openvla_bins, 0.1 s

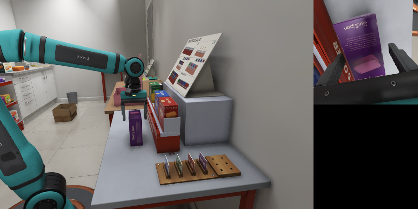R -100 58 799, 2 97 26, -99 5 -13, 85. Camera 399, -2 -96 -29

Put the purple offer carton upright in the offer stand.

127 128 130 106 129 126 198
